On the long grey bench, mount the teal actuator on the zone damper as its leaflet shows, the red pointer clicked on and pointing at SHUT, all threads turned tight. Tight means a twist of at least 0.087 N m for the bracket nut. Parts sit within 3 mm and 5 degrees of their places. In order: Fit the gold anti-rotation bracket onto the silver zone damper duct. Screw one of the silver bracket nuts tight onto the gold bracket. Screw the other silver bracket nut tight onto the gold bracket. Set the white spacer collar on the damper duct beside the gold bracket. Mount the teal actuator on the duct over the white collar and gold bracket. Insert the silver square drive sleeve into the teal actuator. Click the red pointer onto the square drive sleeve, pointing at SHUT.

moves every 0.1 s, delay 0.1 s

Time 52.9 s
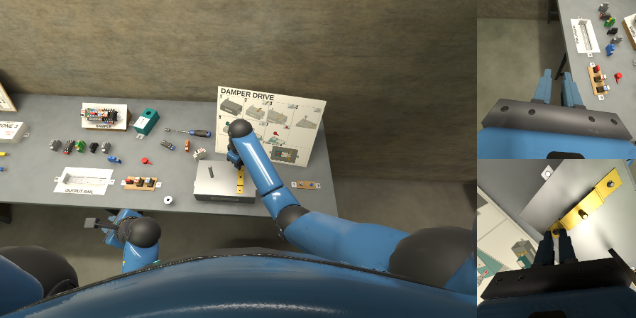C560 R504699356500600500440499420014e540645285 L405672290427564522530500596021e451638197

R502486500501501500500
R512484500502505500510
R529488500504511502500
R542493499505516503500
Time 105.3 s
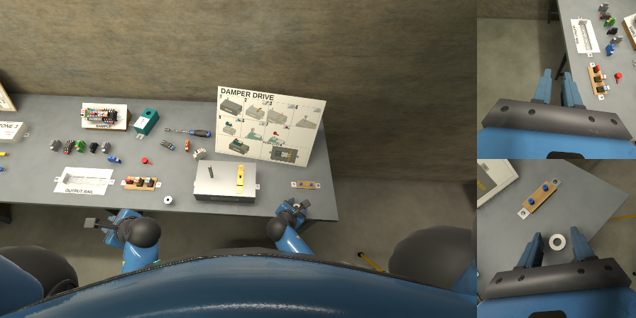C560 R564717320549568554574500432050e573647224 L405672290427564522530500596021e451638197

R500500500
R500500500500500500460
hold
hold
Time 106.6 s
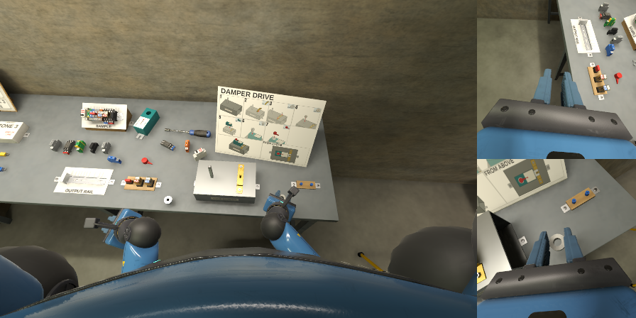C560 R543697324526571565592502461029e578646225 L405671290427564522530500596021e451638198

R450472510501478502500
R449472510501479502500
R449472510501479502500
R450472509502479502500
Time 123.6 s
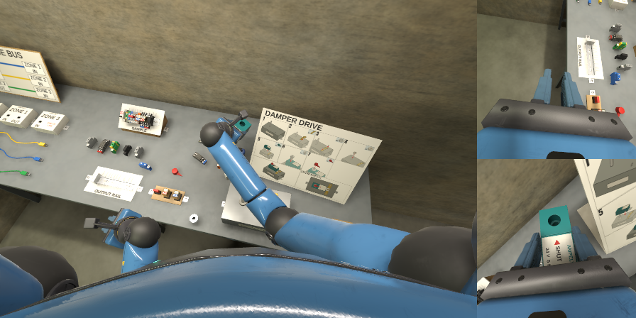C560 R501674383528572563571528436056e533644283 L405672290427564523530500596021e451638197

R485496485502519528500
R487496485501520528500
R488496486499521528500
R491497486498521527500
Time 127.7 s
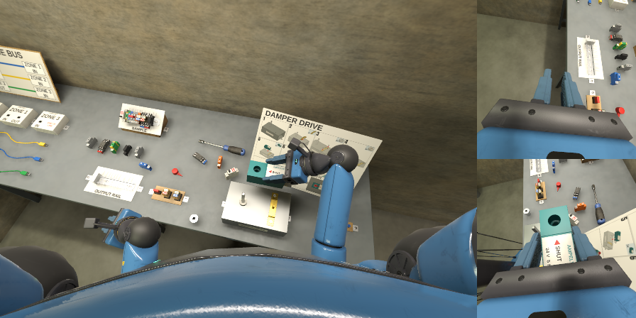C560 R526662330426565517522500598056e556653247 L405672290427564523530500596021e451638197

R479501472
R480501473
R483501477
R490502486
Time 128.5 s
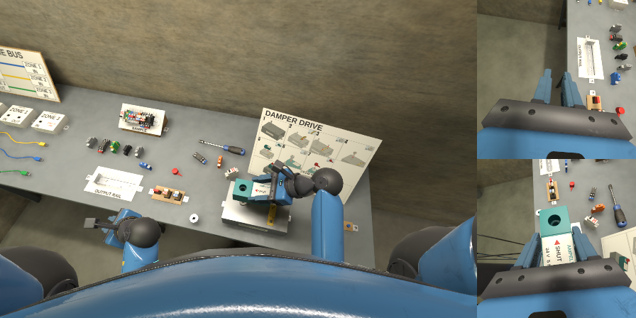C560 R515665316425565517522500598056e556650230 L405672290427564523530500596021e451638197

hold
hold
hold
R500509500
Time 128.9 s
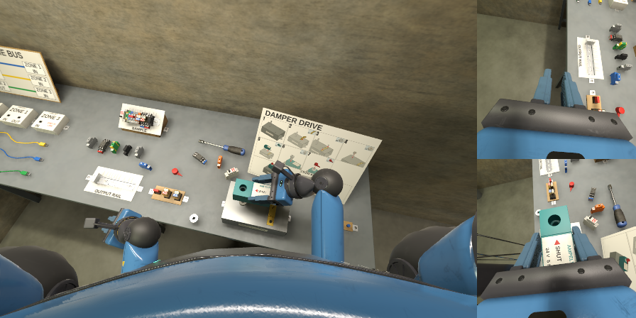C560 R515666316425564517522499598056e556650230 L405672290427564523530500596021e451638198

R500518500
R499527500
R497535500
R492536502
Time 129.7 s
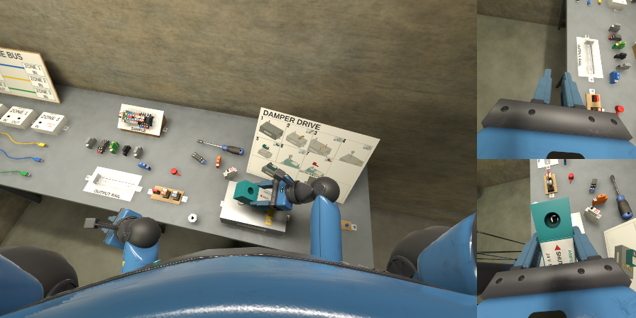C560 R516676316424563517522500598056e552649227 L404671291427564523530500595021e449638198

R486528503
R496500504499500499500
hold
hold
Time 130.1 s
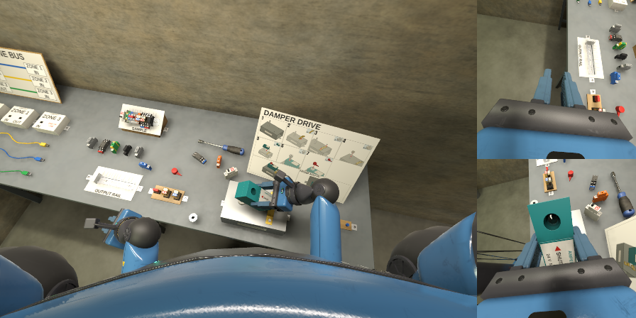C560 R517678317424563518523500597056e552649228 L404671291427564523530500596021e449638199

hold
hold
R493493504502502501500
R493488504500501498500
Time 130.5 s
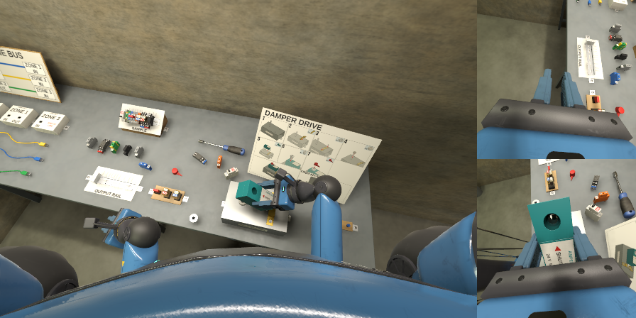C560 R518677316425564516521501598056e553650228 L404671291427564523530500596021e450638198

R493486503498500490500
R497487501496500482500
R500487500497501483500
R502490500498501488500
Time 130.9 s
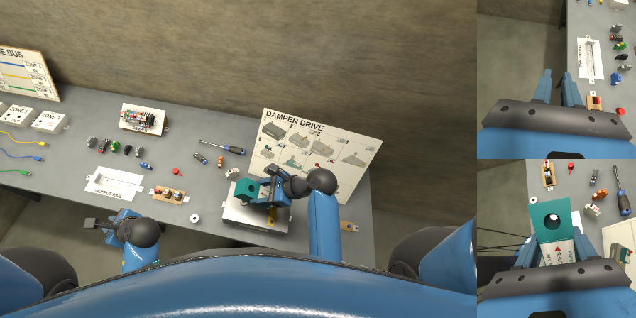C560 R517672316436576514522500598056e558650231 L405672290427565523530500595021e452638197

R502494499499500494500
hold
R499498500
hold
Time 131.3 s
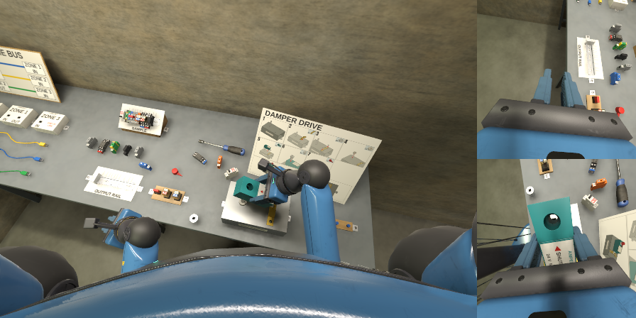C560 R517670317446583513523499597056e559651236 L405671290427564523530500596021e451638197

R499499500
B500500499
R499499501 B499499499
R498499503 B497498499
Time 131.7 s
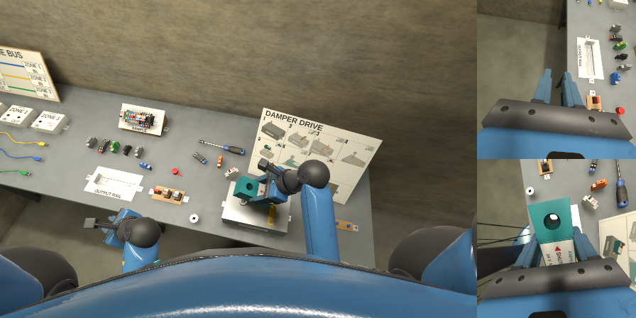C560 R517670316446583513523499597056e559651235 L405672290427564523530500596021e451638197

R498499504 B496498498
R497498504500499500500 B495498497
R496498505 L500500499 B494498497
R495499506 B493497497
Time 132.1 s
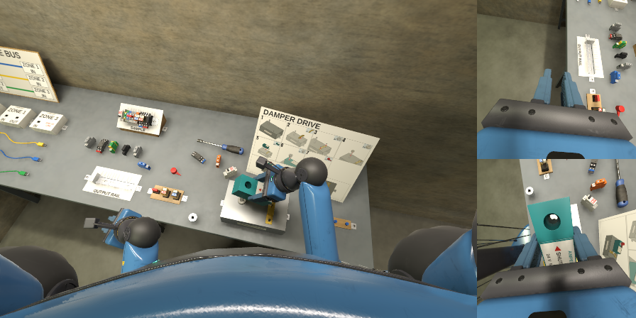C560 R515670318446583513522500598056e559652238 L405671290427564523530500596021e451638197

R494499507500499501500 B493497497
R494498509 B492496496
R493498510500499500500 B490496495
R492498510 B489495495
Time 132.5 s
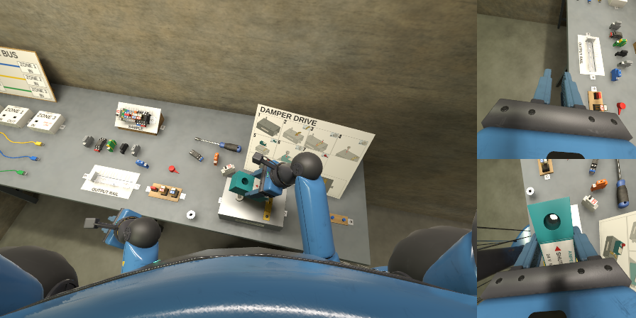C560 R513670322445583512521500598056e559652242 L405672290427564523530500596021e451638197

R492499509500499500500 B489495495
R491498511 B489495495
R490498512500499501500 B488495494
R489498513501498501500 B487494494
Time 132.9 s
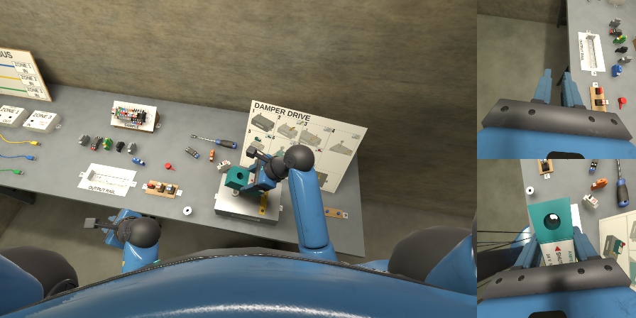C560 R509670327445583511520500598056e557653249 L405672290427564523530500596021e451638197

R489499513 B486494494
R490499513500499500500 B486494493
R489498513500499500500 B486494493
R488498514500498500500 B485494493
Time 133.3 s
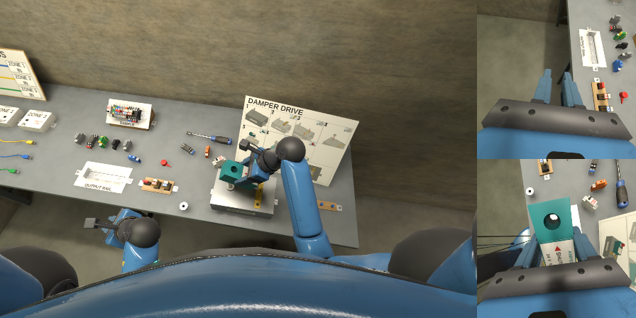C560 R504670333445583510517500598056e555653256 L405672290427564523530500596021e451638197

R488498515 B485494493
R487498514500499500500 B485493493
R487498514501499500500 B485493493
R488498514501498501500 B484493493
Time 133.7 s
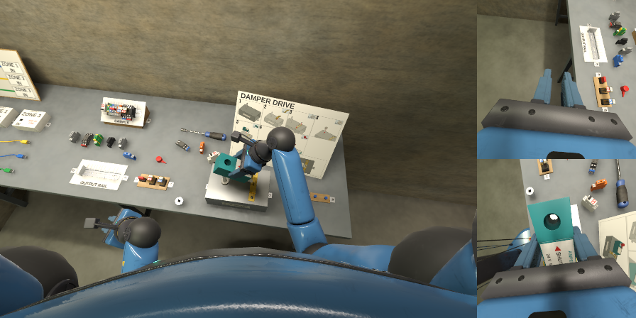C560 R498670339445583508515500599056e553652264 L405672290427564523530500596021e451638197

R488498514 B484494492
R487498514500499500500 B485494492
R487498513500499500500 B485493493
R487499514500499500500 B486493494
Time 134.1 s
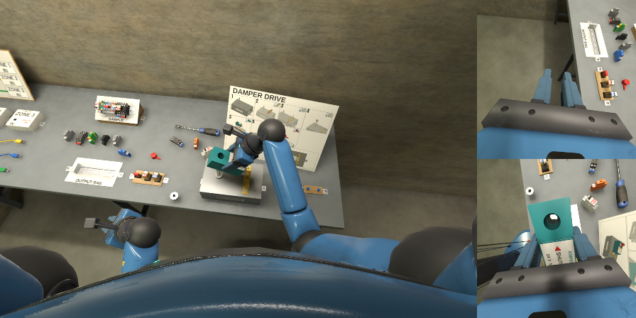C560 R492670346445583508513500599056e549650271 L405672290427564523530500596021e451638197

R488499514500498500500 B486494493
R489498513 B486494493
R489498512500499501500 B486494494
R489498511 B487494494
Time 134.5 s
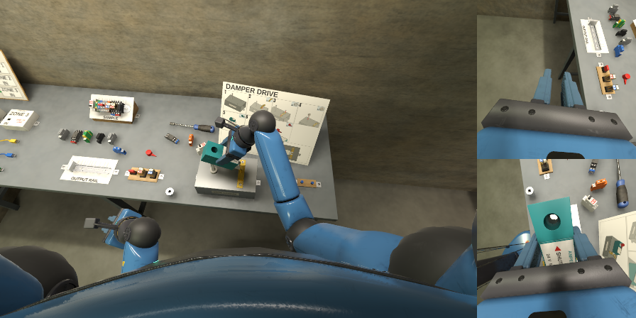C560 R487670352445583506511500599056e546648278 L405672290427564523530500596021e451638197

R489498510501499500500 B488495494
R490498510 B489495494
R491498510500499500500 B489496495
R491499509 B490496496
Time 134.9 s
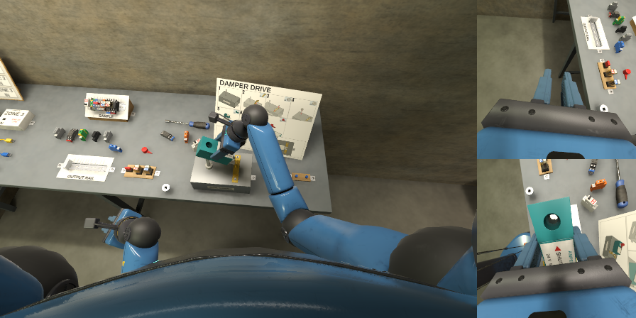C560 R482670357444583506509499600056e543646283 L405672290427564523530500596021e451638198

R492498508500499501500 B491496496
R493498507 B492496496
R494498507500499500500 B492497496
R495498505 B493497497
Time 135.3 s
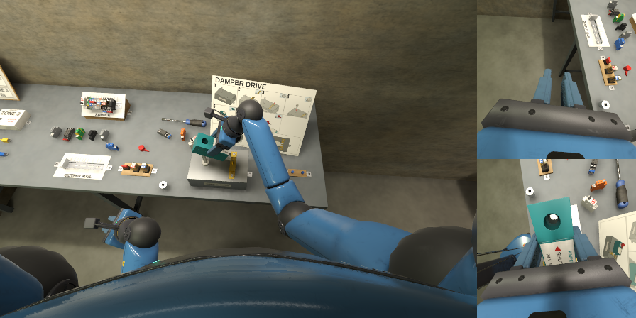C560 R478670361444583505508500600056e541644287 L405672290427564523530500596021e451638197

R495498504 B495497497
R496498503 B496498498
R497499503 B497499499
R498499502 B497499499
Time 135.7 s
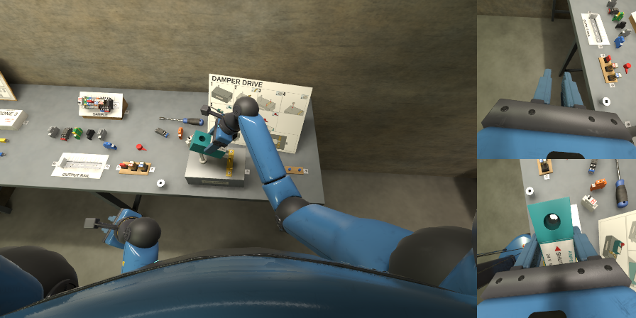C560 R476670363444583504507500600056e540642290 L405672290427564523530500596021e451638197

R499498501
R500498500
hold
R500499500500499500500
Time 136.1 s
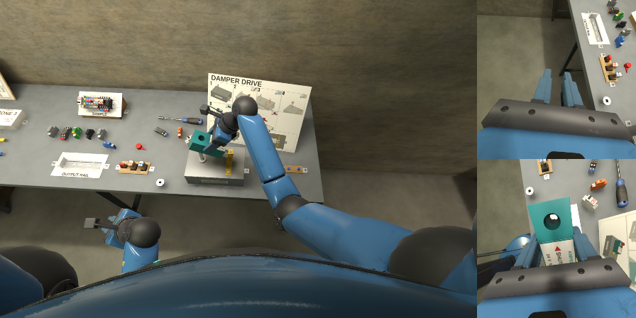C560 R475670363444583504507500600056e539642290 L405672290427564523530500596021e451638197

hold
hold
hold
R501496498499500493500
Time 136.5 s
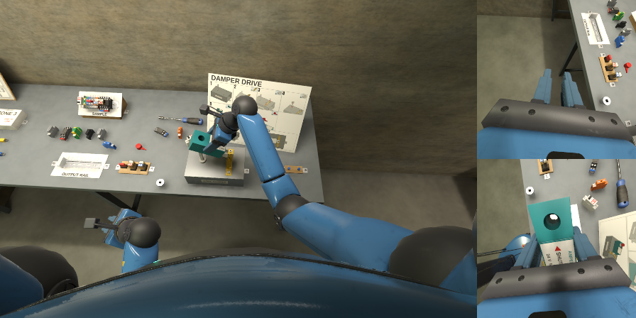C560 R475670363444583503506500600056e539642290 L405672290427564523530500596021e451638197

R501495496499500485500
R499494496499499478500
R497495497498499473500
R496495499498500476500
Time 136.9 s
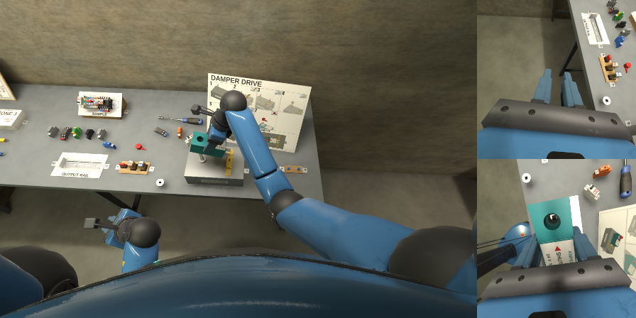C560 R475669362463593502505500600056e533639294 L405672290427564523530500596021e451638197

R496496499499500484500
R498497499500500492500
hold
hold
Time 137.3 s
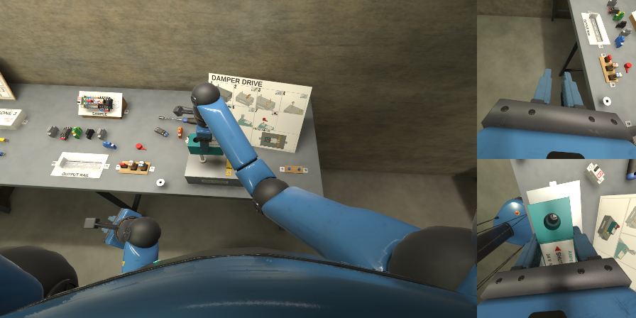C560 R474668362488599500505500600056e525632298 L405672290427565523530500596021e452638197

hold
R501501500500500501500
R501504500500501502500
R500506500
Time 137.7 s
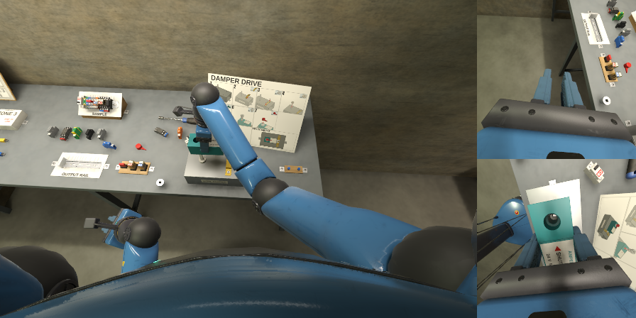C560 R474668362488599500506500600056e524633298 L405672290427564523530500596021e451638197

R500506500
R501505499
R501504499
R501502500
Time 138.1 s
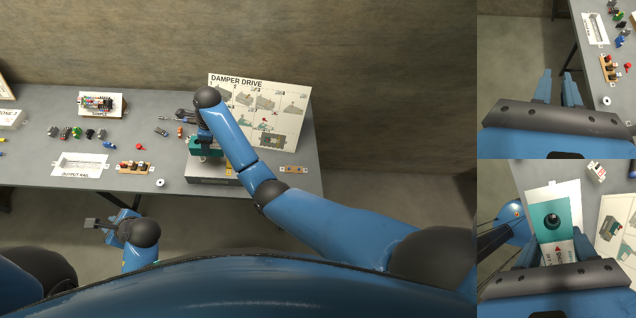C560 R474671362487599500506501600056e525634298 L405672290427564523530500596021e451638197

hold
hold
hold
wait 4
R501505499
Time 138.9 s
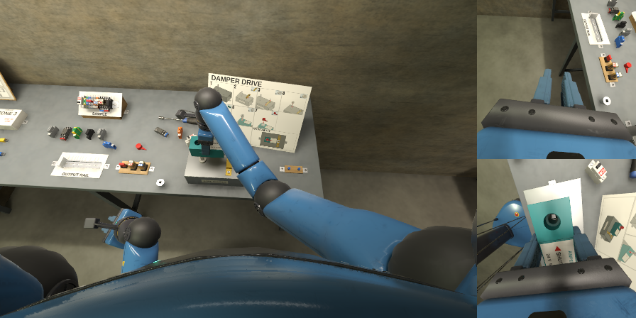C560 R474672362486599500506501600056e526634297 L405672290427564523530500596021e451638197

R501513499
R501517499
R501517499
R501514500
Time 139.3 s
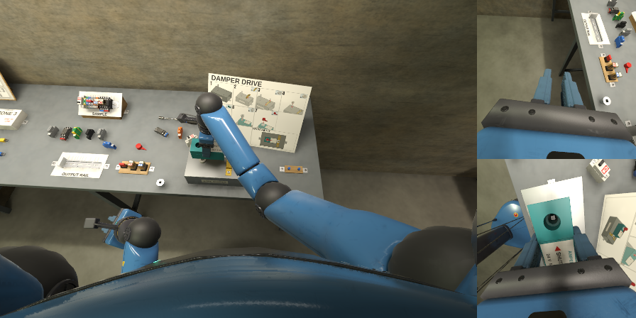C560 R474678362486599500506500600056e526635296 L405672290427564523530500596021e451638197

R501511500
R501508500
R501506500
R501507500
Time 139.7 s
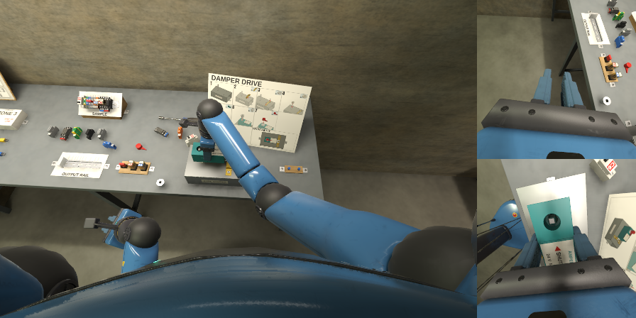C560 R474683362486599500506501600056e527635296 L405672290427564523530500596021e451638197

R501508500
R501508500
R501507500
R501506500
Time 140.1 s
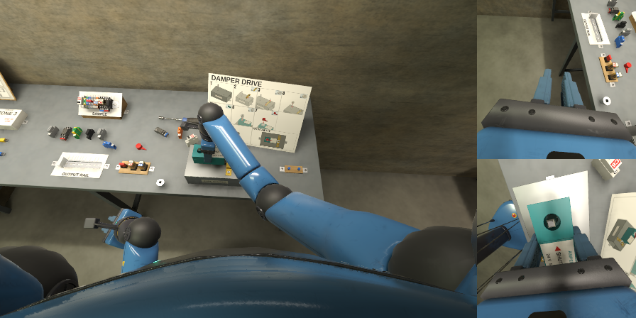C560 R474687362486599500506501600056e527635296 L405672290427564523530500596021e451638197

R501504500
R501502500
hold
hold
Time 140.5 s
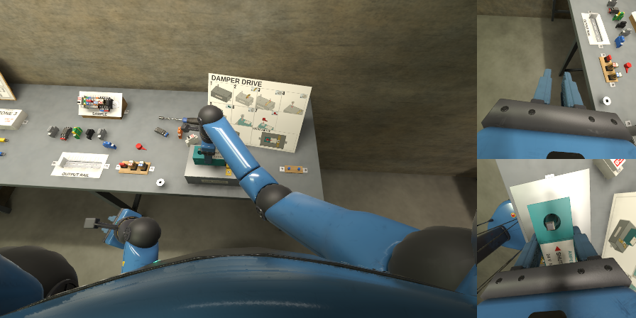C560 R474690362487599501506500600056e527635296 L405672290427564523530500596021e451638197

hold
R501501500500500501515 L504505510500504500530
L508512522500509500500
L512519534499514500500
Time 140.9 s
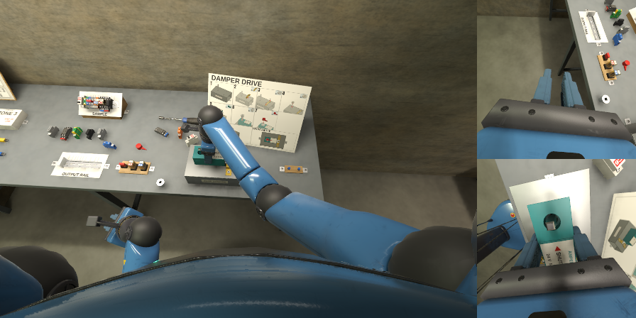C560 R474690362487599501506500600056e527635296 L406673294428564526534500594021e451639198

R501500500 L516524543499517500500
L517526546500518500500
R500497500 L517526546501517499500
R500489499 L518526546501516499500
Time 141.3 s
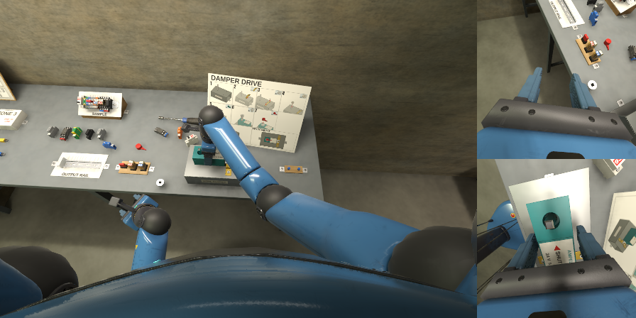C560 R474690362486599501506500600071e527636295 L412684312436565542556501583051e448643206

R501479500501500501500 L518526546500516500500
R507471507504504506500 L517526545500515500500
R516468514508508512500 L517525542501513499500
R527475521511512517500 L514519533501511500500
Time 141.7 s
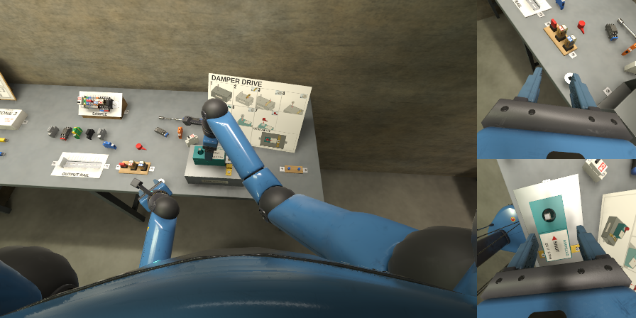C560 R477679365480598506511496599071e529637295 L420696332448565555573501568051e449648219

R535484528511516520500 L510513523500508500500
R539491531509518520500 L505506511
R540495531507518518500
R540497531506518517500 L500500500
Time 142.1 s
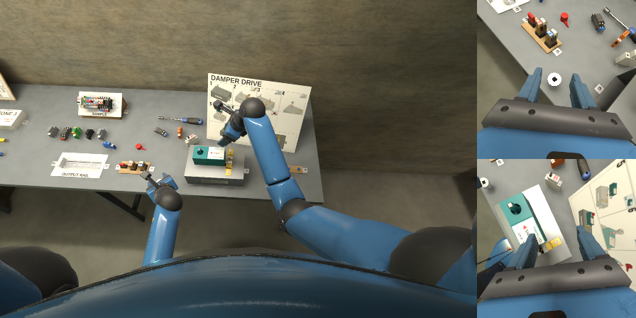C560 R492673377458586528537488592071e541643289 L423701340453565560579501561051e448650226

R540498531505519517500
R540498530505519517500
R539497528504517515500 L500499500
R531498522503513511500
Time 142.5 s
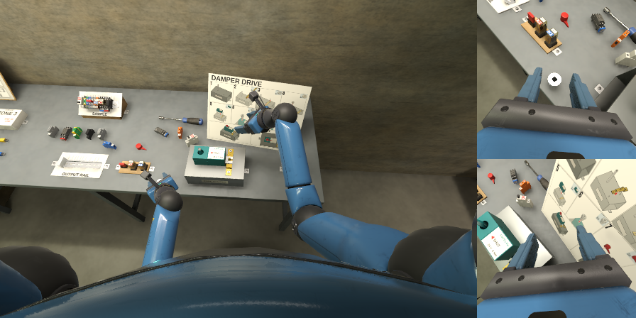C560 R510672390448571547563495577071e551646285 L423701341453565560579500561051e449650226

R520498515502509508500
R510499507501505504500
hold
hold
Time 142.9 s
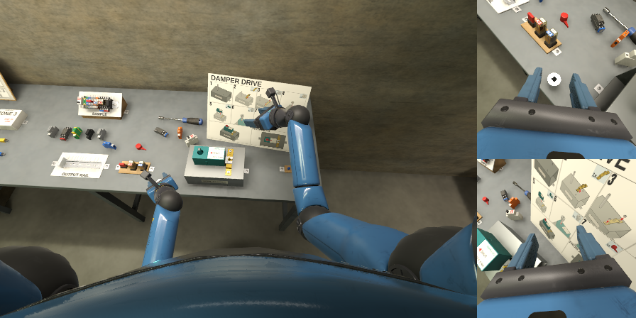C560 R518671396447564555572500569071e554646285 L423701340453565560579500561051e448650226

hold
hold
hold
hold
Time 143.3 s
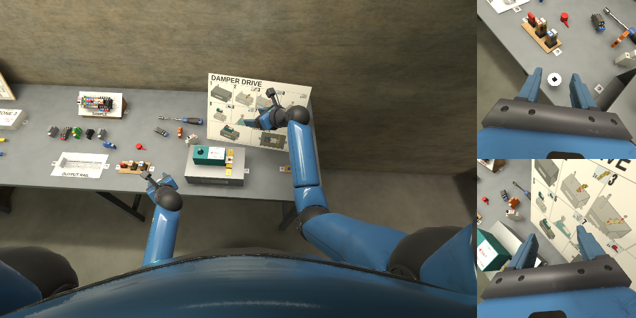C560 R518671396447565555572500569071e554646285 L423701341453565560579500561051e448650226

R499500500
hold
hold
hold
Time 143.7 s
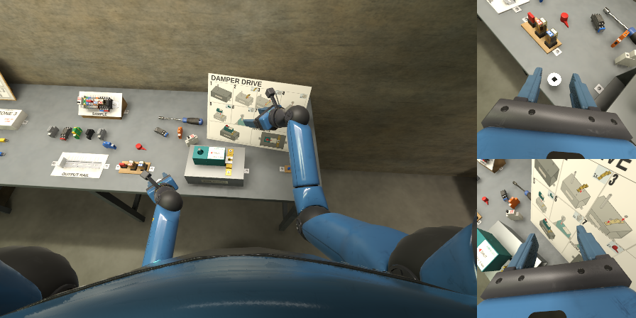C560 R518671396447565555572500570071e554646285 L423701341453565560579500561051e448650226

L497509503501499500500
L495518507
L495520507500499500500
L495517506
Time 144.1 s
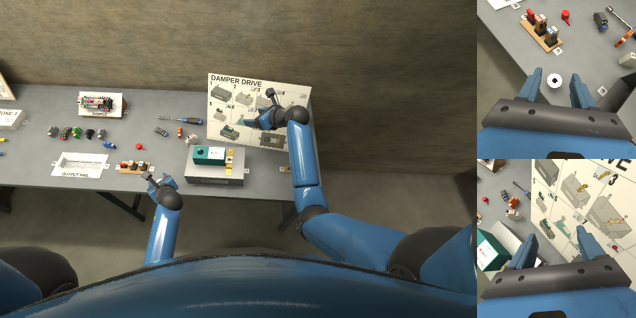C560 R517671396447565555572500570071e554646285 L422706343452564560578500562051e449651229

L496514505
R500500499 L497512503
L498506502
hold
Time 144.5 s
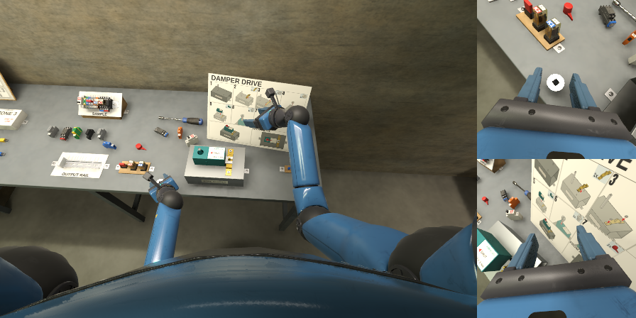C560 R518672396447565555572500570071e554646285 L420712344452564560578500563051e449652232

hold
L500500500500500500460
L500500500500500500460
L500500500500500500460
hold
L500500500500500500460
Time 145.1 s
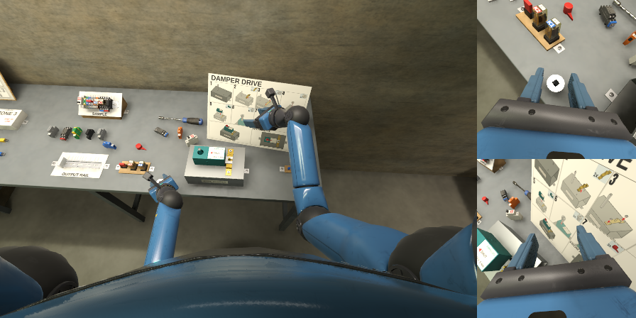C560 R518671396447565555572500570071e554646285 L420712345452564560578500563039e449652233

L500500500500500500468
hold
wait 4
L501490500
L502478500
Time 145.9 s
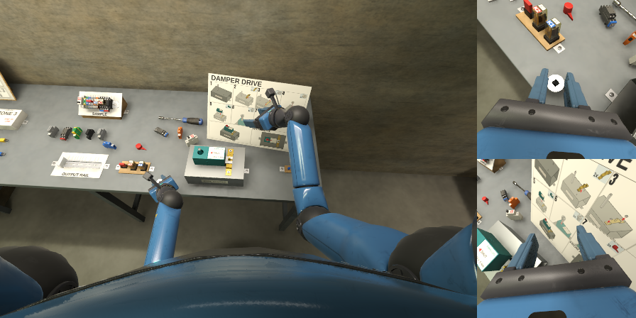C560 R518671396447565555572500570071e554646285 L420712345452564560578500563031e449652233

L510466501501501501500
L519458503502501501500
L526456504503501501500
L530457505504500501500
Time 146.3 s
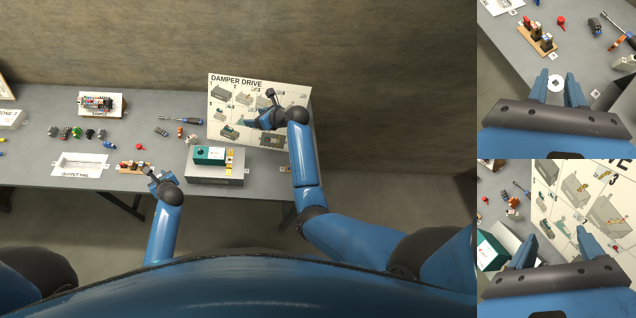C560 R518671396447565555572500570071e554646285 L425698345452563561579500562031e448651230

L532458505504500500500
L534459506503500499500
L537463506503500498500
L541468507502499498500
